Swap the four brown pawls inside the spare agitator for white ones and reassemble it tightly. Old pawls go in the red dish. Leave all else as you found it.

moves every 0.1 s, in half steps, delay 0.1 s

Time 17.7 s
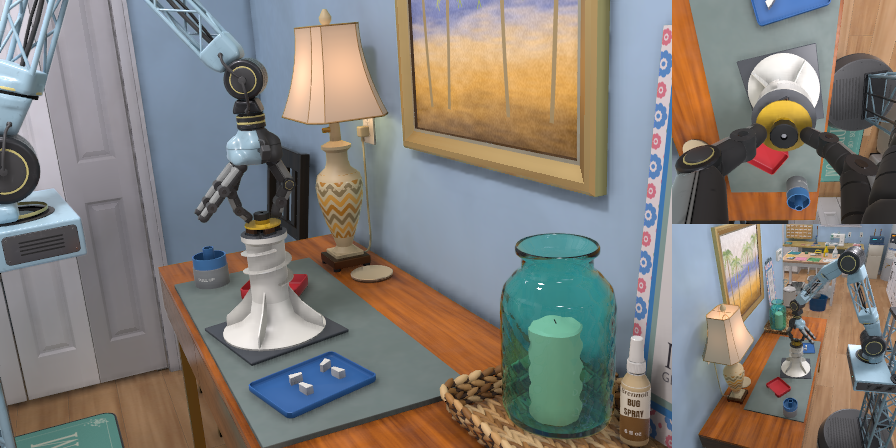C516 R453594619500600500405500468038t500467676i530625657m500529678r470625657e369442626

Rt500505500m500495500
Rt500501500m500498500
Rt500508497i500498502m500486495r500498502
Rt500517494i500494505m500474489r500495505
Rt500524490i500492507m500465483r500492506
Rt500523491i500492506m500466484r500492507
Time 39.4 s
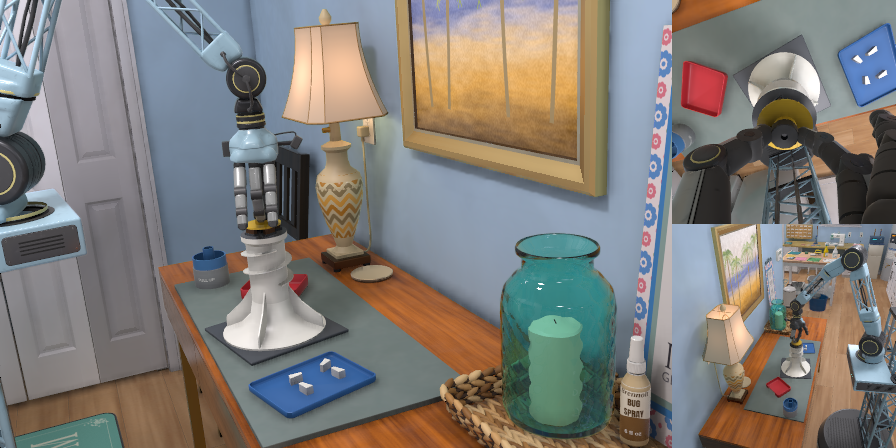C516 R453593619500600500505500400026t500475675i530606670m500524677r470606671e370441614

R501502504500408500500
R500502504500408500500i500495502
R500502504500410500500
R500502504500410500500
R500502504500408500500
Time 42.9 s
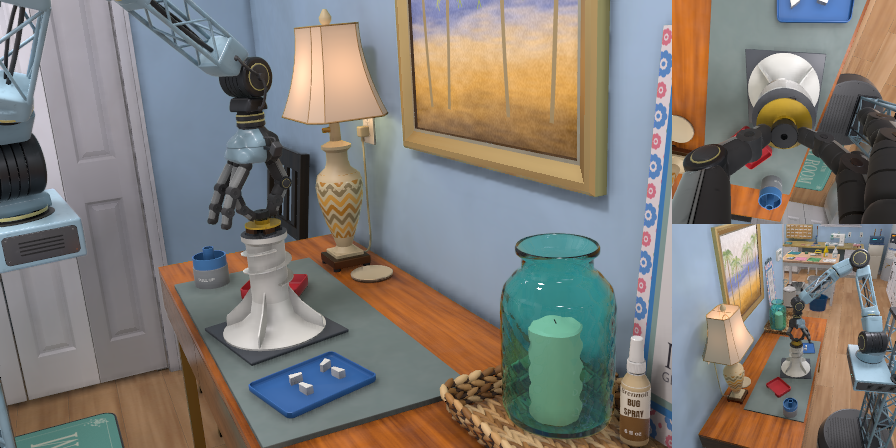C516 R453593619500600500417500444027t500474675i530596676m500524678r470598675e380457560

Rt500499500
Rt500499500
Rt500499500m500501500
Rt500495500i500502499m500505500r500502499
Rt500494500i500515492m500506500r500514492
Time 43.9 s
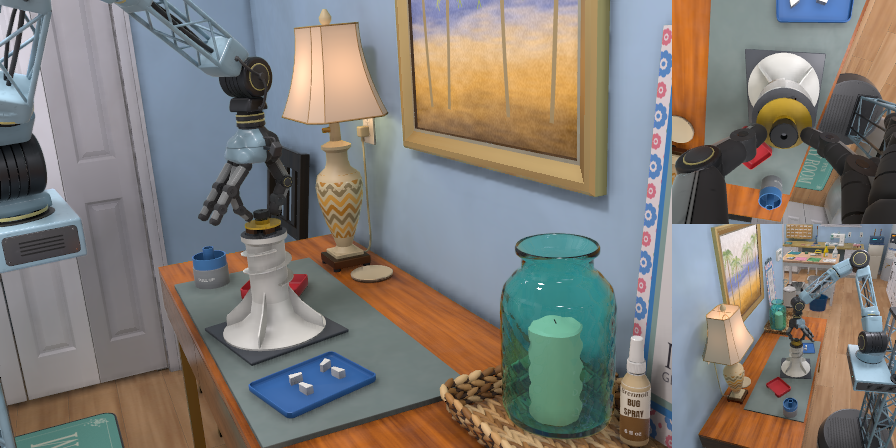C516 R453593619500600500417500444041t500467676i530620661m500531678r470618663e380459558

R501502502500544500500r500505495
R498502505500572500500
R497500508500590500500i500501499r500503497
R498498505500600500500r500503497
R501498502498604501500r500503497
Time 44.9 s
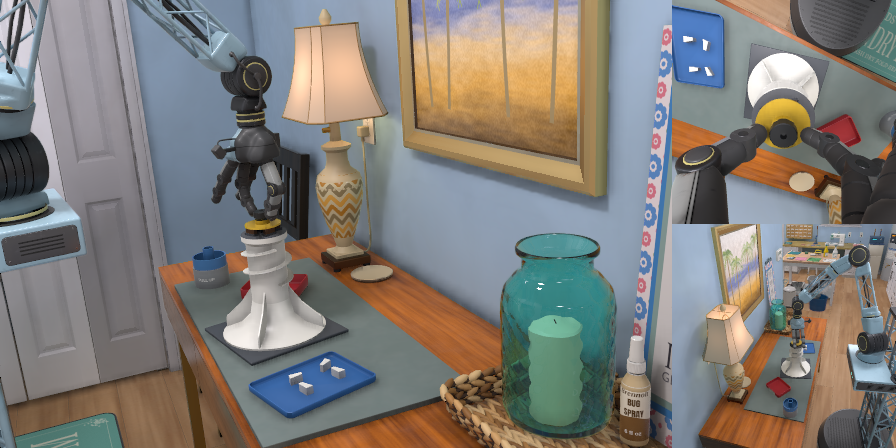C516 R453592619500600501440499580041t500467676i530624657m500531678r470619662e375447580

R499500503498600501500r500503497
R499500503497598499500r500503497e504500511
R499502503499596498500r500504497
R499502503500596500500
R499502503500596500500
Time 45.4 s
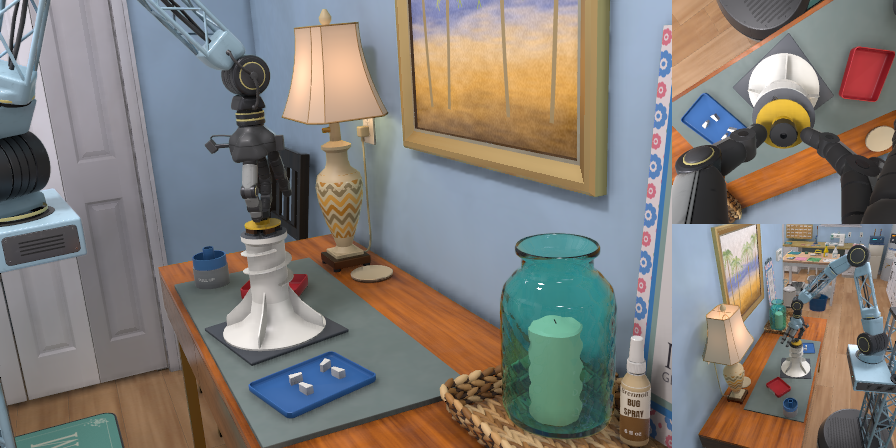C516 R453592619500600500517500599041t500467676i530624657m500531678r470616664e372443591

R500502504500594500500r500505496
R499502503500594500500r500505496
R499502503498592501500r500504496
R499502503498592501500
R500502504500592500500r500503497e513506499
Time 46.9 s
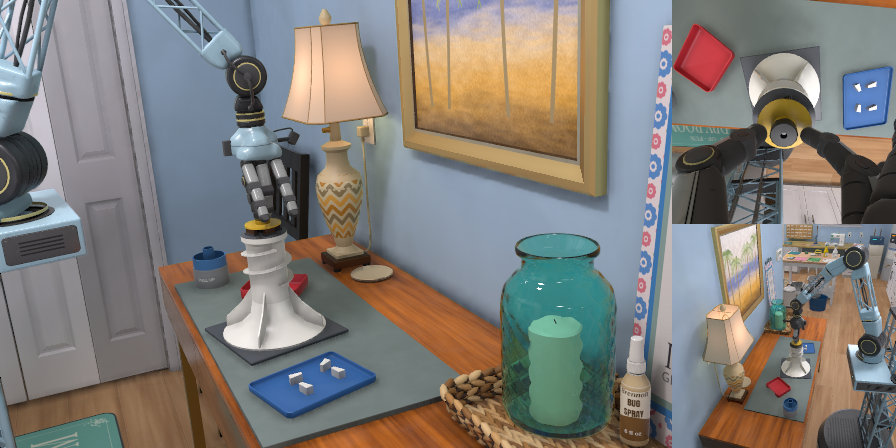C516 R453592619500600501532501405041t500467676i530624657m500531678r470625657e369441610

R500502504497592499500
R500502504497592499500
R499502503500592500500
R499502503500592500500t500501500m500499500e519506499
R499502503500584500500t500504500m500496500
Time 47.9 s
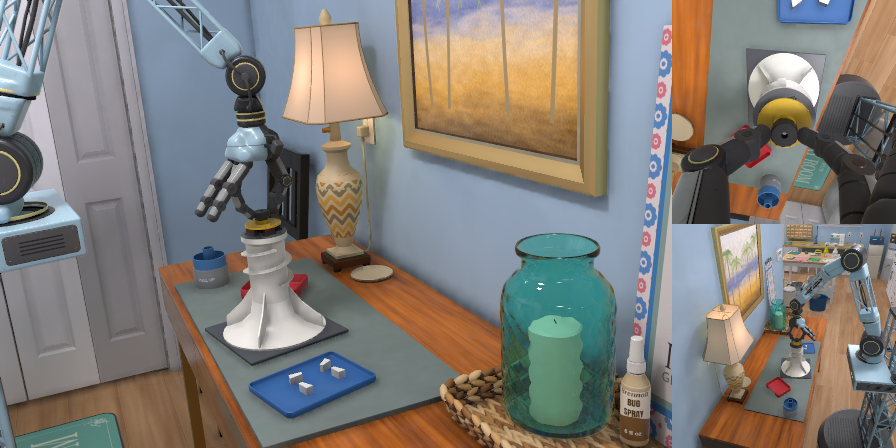C516 R453592619500600500418500443031t500472675i530624657m500526678r470625657e368441618

R501500502500422500500t500513496i500492506m500479493r500492506
R501500502500412500500t500513496i500492506m500479493r500492506
R499500503500408500500i500492506r500492506
R501500502500406500500i500492505m500479492r500492505
R501502504500406500500i500492505r500492505e521508460
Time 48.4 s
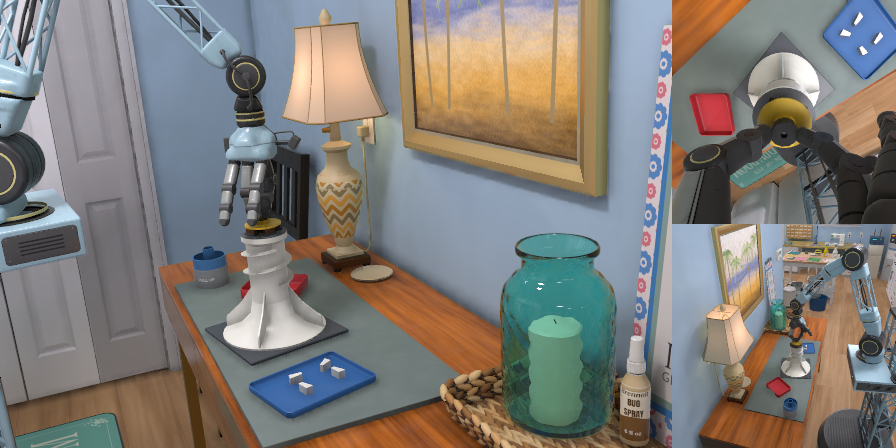C516 R452592619500600500471500404026t500474675i530613666m500523678r470613666e369441615

R500502504500408500500i500492505r500492505
R500500504500408500500i500492505r500492505
R500502504500408500500i500492504r500492504
R500502504502408499500
R500500504502408499500i500495502
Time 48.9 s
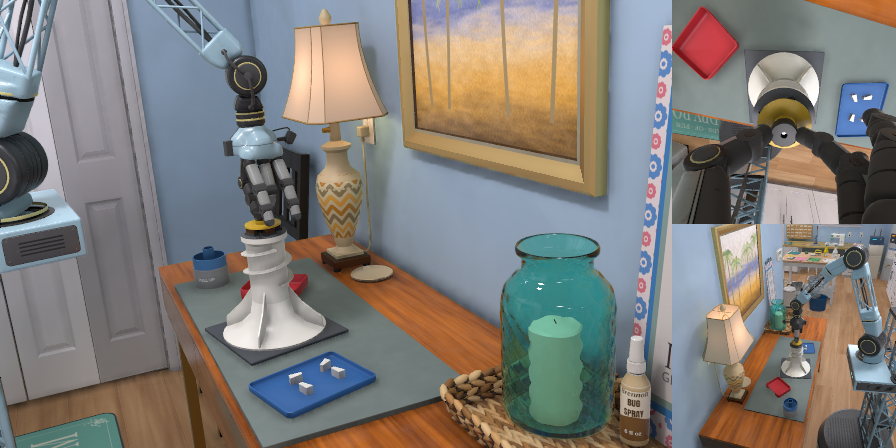C516 R453592619500600500560500420026t500474675i530599674m500523677r470599675e369441609

R500502504500406500500i500496502r500496501
R500502504500406500500e524510456
R500502504500408500500
R500502504501408502500
R500502504501408502500
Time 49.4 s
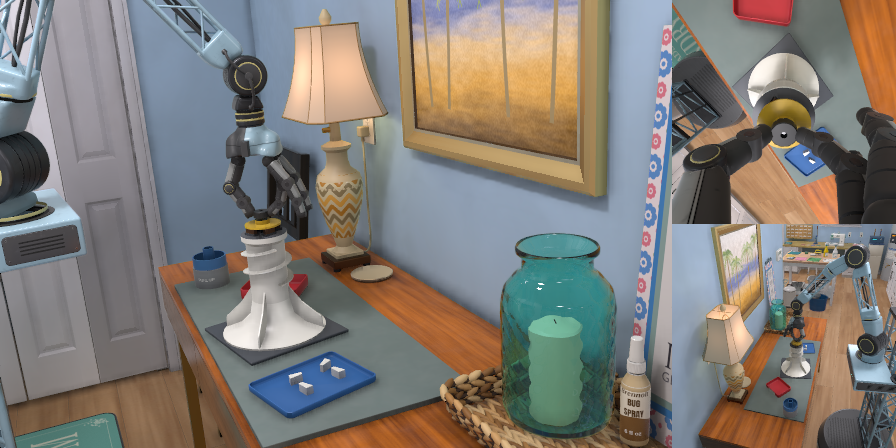C516 R453592619501600500600499493026t500474675i530594677m500523677r470594676e370441604

R500502504500408500500
R498502505500408500500e520514452
R498502505500406500500
R500502504500406500500
R498502505500406500500
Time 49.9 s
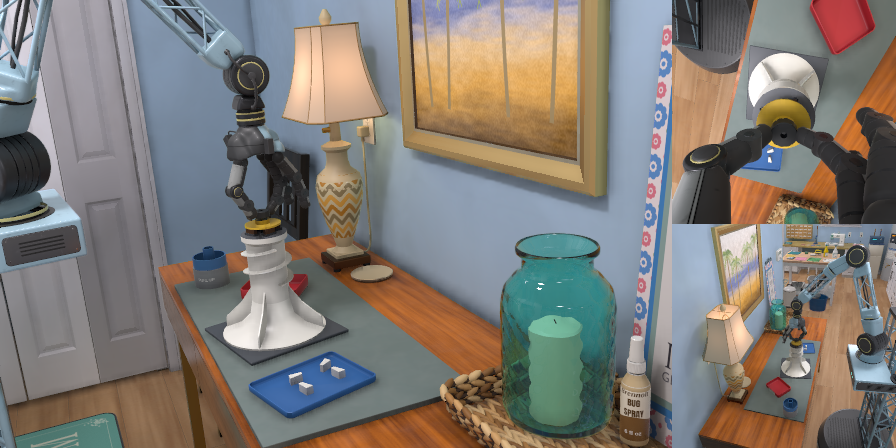C516 R453592619500600500577500564026t500474675i530594677m500523677r470594676e371442598

R498502505500404500500
R498502505500404500500e523518437
R497502503500404500500
R499502503500402500500
R497502503498400501500
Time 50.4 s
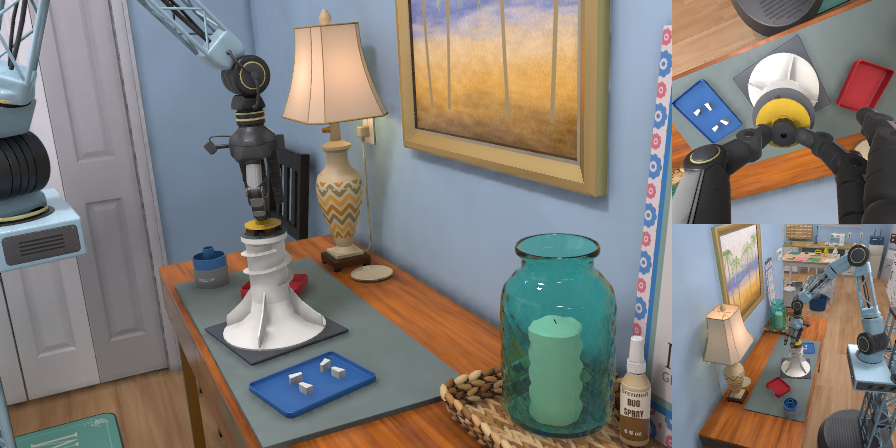C516 R453592619500600500491500600026t500474675i530594677m500523677r470594676e372443589

R497502503498400501500
R499502503501400502500e522532418
R499502503501400502500
R499502503500398500500
R499502503500396500500
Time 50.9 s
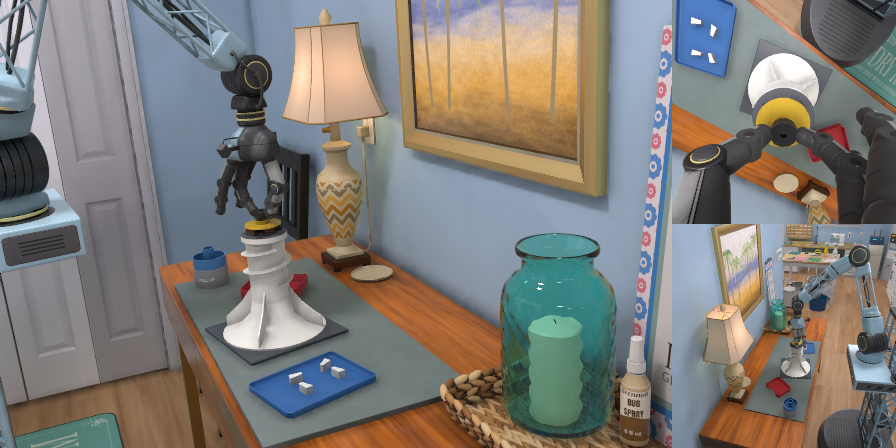C516 R453592619500600500415500553026t500474675i530594677m500523677r470594676e375448578

R499502503500396500500e522548403
R499504503500396500500
R499502503500400500500
R499504503501412502500
R500502504501434502500
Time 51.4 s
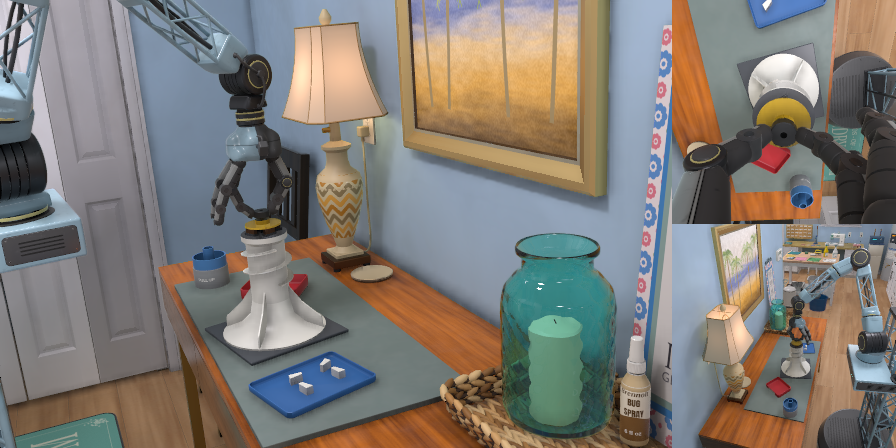C516 R453592619500600500407500464026t500474675i530594677m500523677r470594676e378455562

R500498504500466500500e509540436
R500498504
R500498504
hold
hold
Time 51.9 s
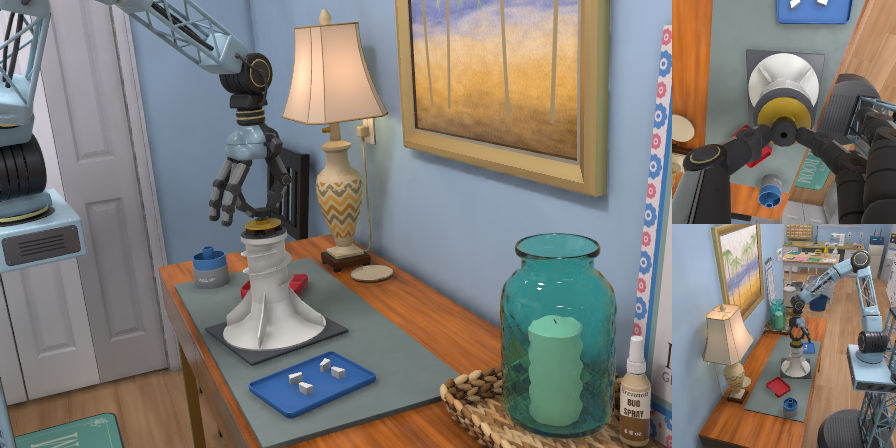C516 R453591619500600500417500444026t500474675i530594677m500523677r470594676e380460555

R499502503
hold
hold
R499504503
hold
hold
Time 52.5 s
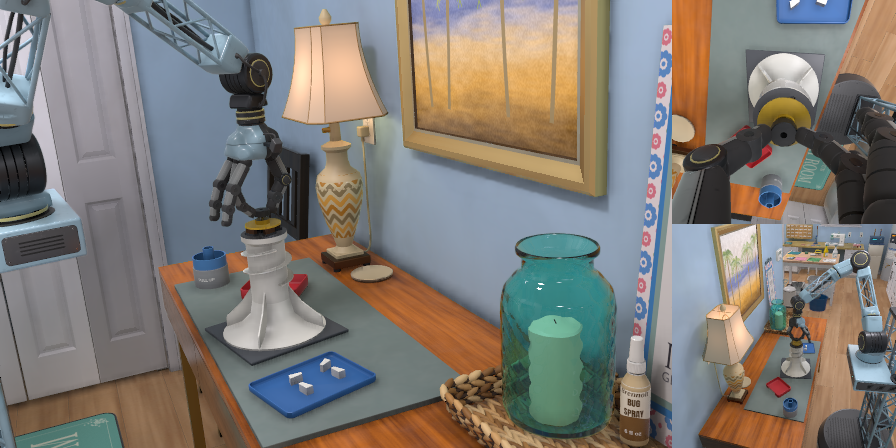C516 R453591619500600500417500444026t500474675i530594677m500523677r470594676e380460555

hold
R501494504e501528454
R503484503500504500500e500532446
R515474494500518500500e499532447
R531470486500536500500e497520465
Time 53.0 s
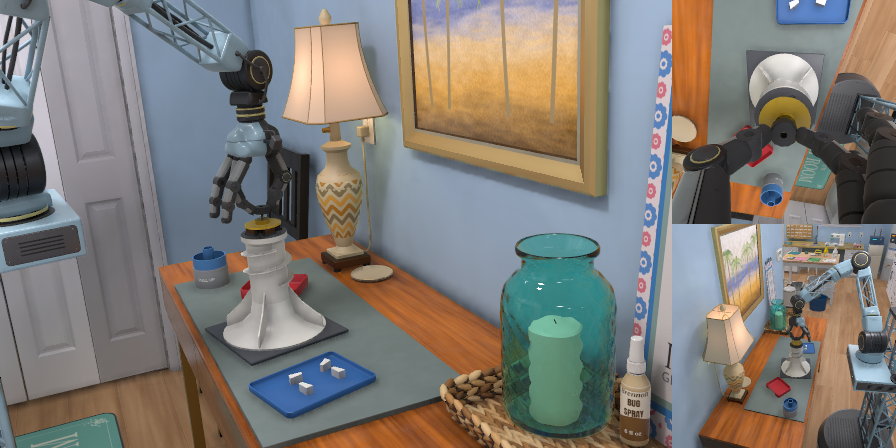C516 R453589618500600500416500446026t500474675i530594677m500523677r470594676e380462553

R552476473500558500500
R570484466500578500500e511500511
R585494458500594500500e525502520
R593500453497604499500e539514517
R590514454497606499500
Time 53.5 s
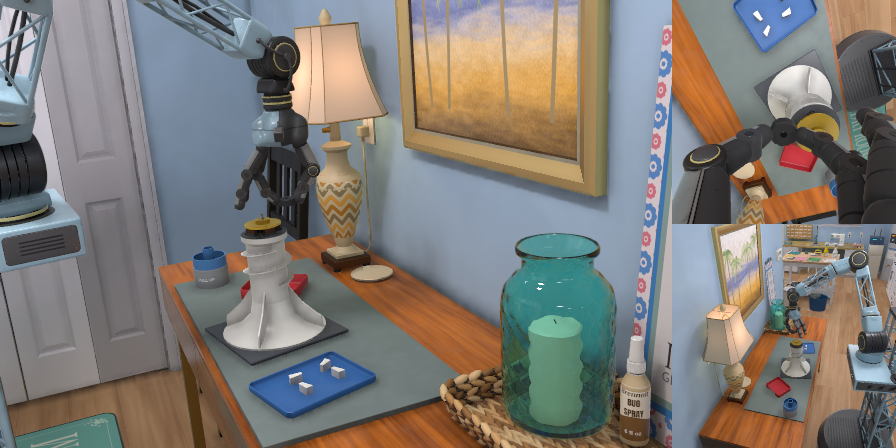C516 R470584609499600501400499510025t500474675i530594677m500523677r470594676e382459557

R578528459497604499500
R561548470499602498500
R545566478499598498500
R533580485497594497500
R525586488497592499500
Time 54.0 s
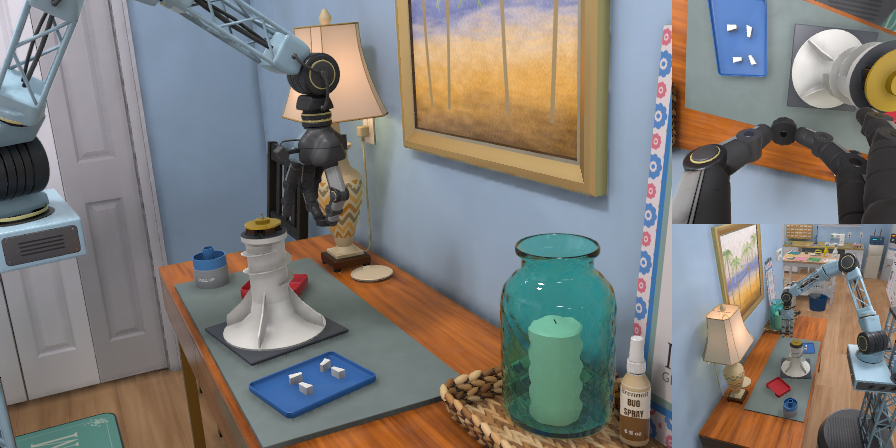C516 R488595600499600501449499586025t500474675i530594677m500523677r470594676e393463566

R524590491497592499500e563552501
R522594489499592498500
R522598489499594498500
R522600489497596499500
R525600492497598499500
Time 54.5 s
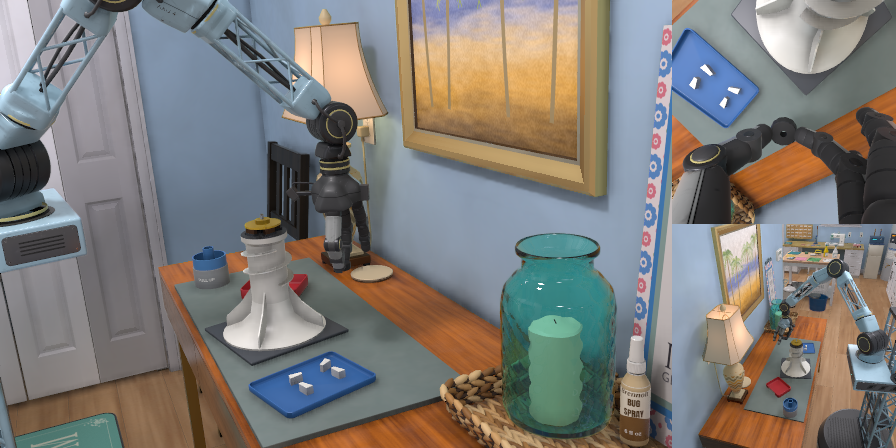C516 R495618596499600501532499595025t500474675i530594677m500523677r470594676e407471574

R523602493499598498500
R522602491499598498500
R518600491497596499500e562578510
R515592494497588499500
R507580497499572498500
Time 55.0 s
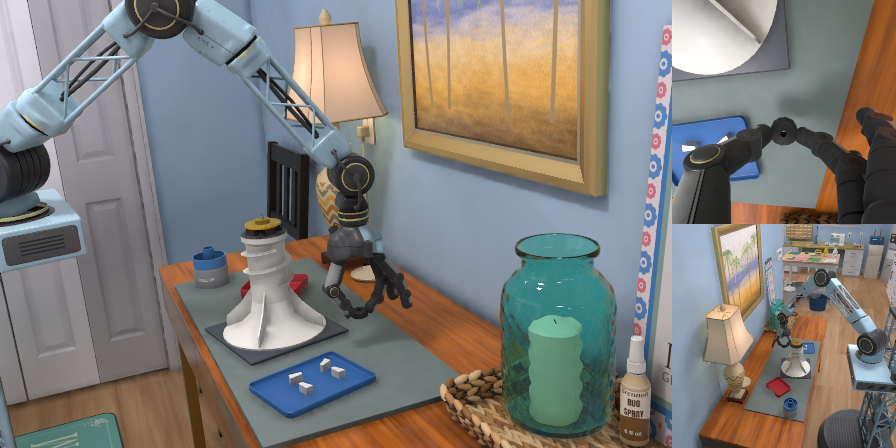C516 R501641593499600500591501542025t500474675i530594677m500523677r470594676e423485585

R501562502499550498500
R497546503499530498500
R497534503
R497526503499502498500
R497520503
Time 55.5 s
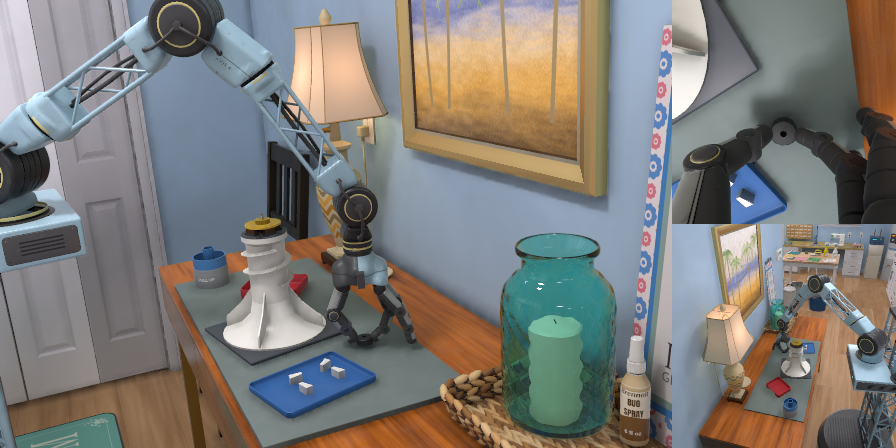C516 R503657592500600500600500501025t500474675i530594677m500523677r470594676e430494591

R497514503
R499508503
R499510503
hold
hold
Rt500507498m500489497
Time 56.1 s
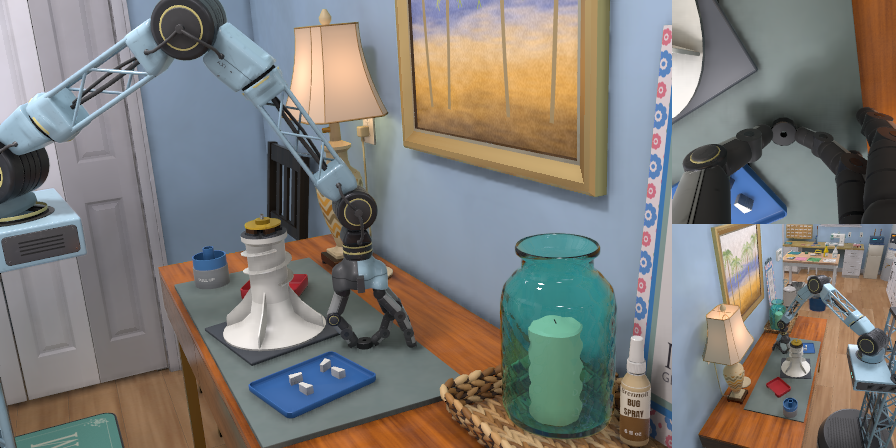C516 R503659592500600500600500502027t500473675i530594677m500524677r470594676e431495591

R499508503t500501500m500499500
Rt500499500m500501500
hold
Rt500499500
Rm500501500
Rt500495500i500504498m500505500r500504498
R497506503t500489501i500516491m500510501r500515493
Rt500486501i500520488m500513501r500522488
Rt500485501i500516490m500514501r500519488
Rt500487501i500513491m500512501r500515489
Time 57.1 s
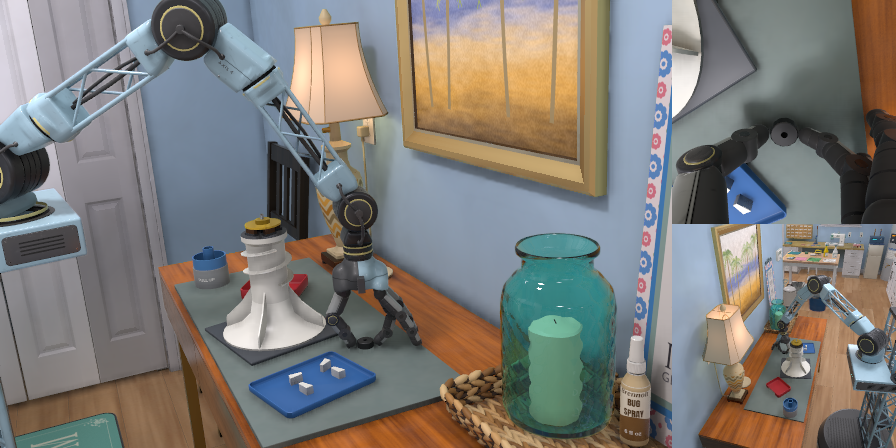C516 R503659592500600500600500501036t500469675i530604672m500528677r470604672e431496591

Ri500510493m500510501r500510492
Rt500495501i500509493m500506501r500507494
Rt500501500m500498500r500503498
Rt500508499i500498502m500488498r500496503
Rt500514498i500493506m500480496r500493506
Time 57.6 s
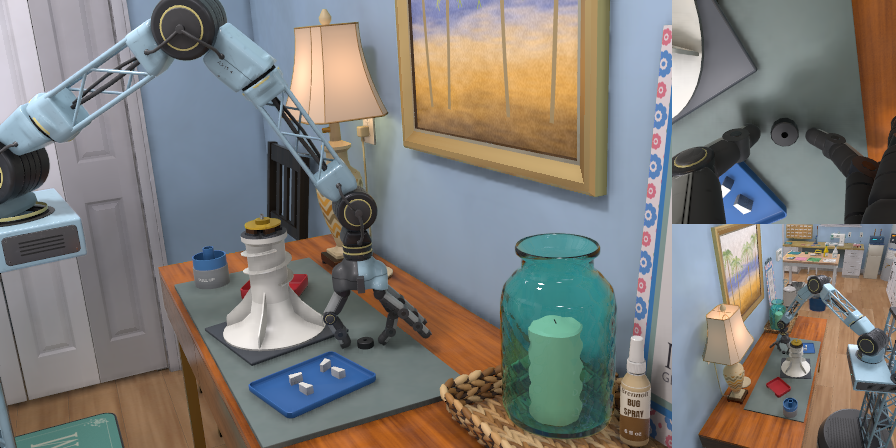C516 R503659592500600500600500502055t500459675i530624658m500537677r470624657e431496591

R499500503t500516497m500479495r500492506
R501492502t500500501i500504496m500508503r500504496
R497472503m500516504
R490446506t500492502m500516503
R483424511500498500500t500498501m500505501r500503498
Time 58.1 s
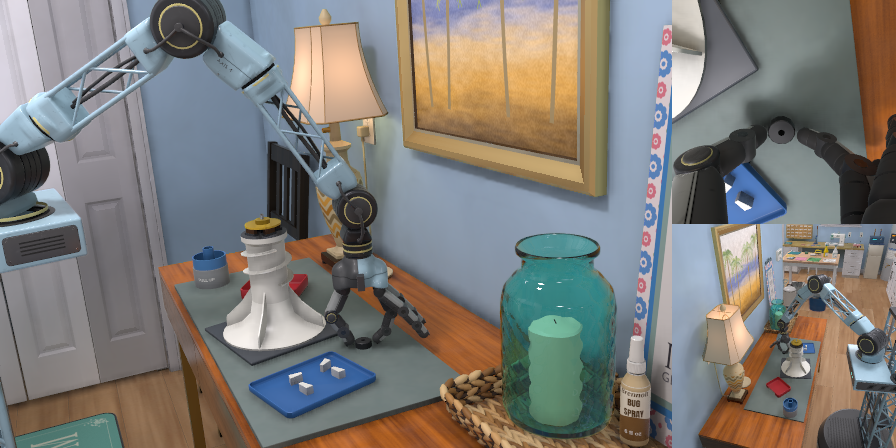C516 R502657592500600500600500502041t500465675i530622659m500530677r470622659e430494591

R474404517500496500500t500497500m500503500
R466390522500494500500t500494500m500505500
R456382526498494501500t500491500m500508500
R453380527499492503500t500489500m500510500e437436475
R451380530501492502500t500488500m500511500
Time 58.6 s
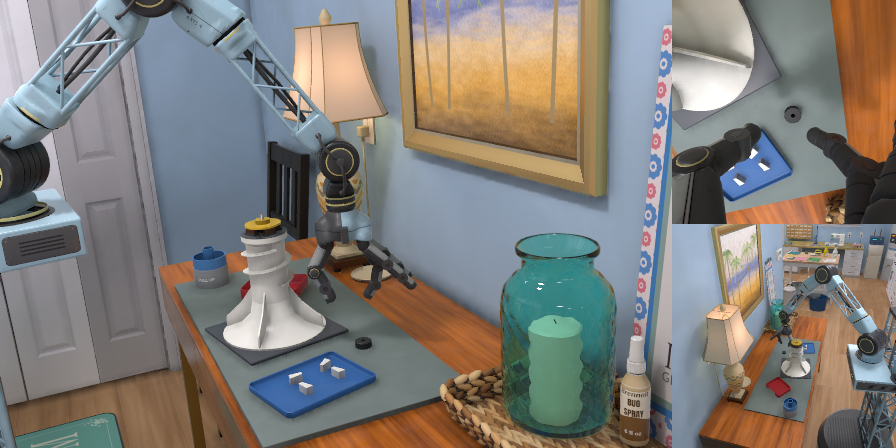C516 R496634595501600500600499505056t500459676i530625657m500539678r470625657e415474594

R453380527501492502500t500488500m500512500
R451380528499494503500t500490500m500510500
R448388531500494504500
R441398536501492502500
R430420540501492502500
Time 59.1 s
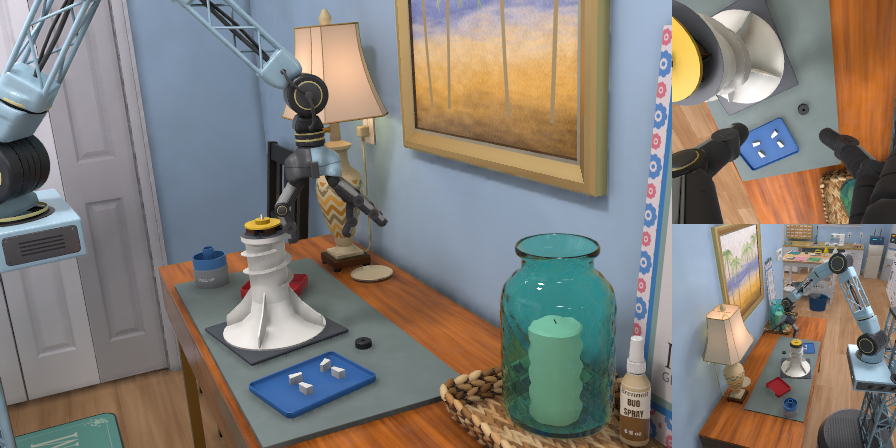C516 R484602602501600500599499511087t500444676i530625657m500555678r470625657e392453597

R414446549501494502500
R405470554500494504500
R407488553499494503500
R421498546501494502500
R444504533
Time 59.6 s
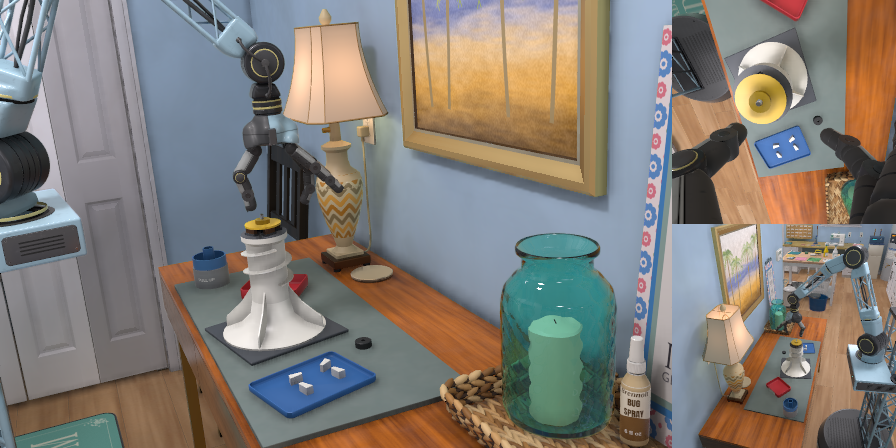C516 R463586613501600500598499518091t500442676i530625656m500556678r470625657e370441603

R469504519
R488504509
hold
hold
hold
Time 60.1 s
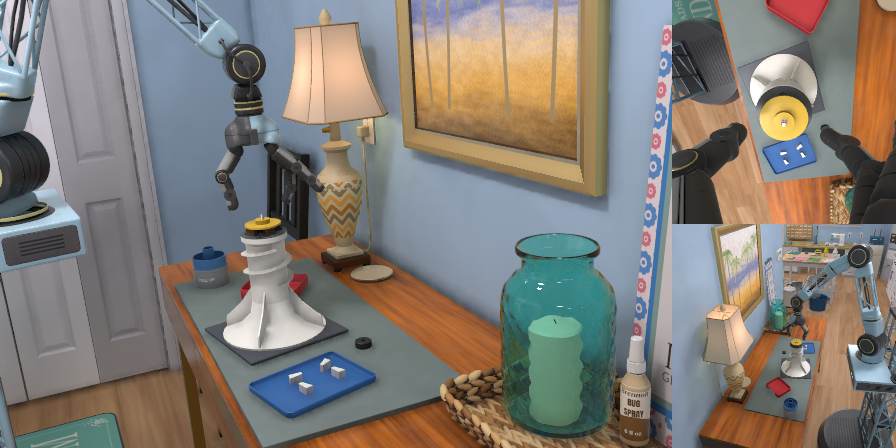C516 R453586619500600500598499520091t500442676i530625656m500556678r470625657e365439605

R500510504
R499522503
R501540502e547520471
R500550500
R500548500
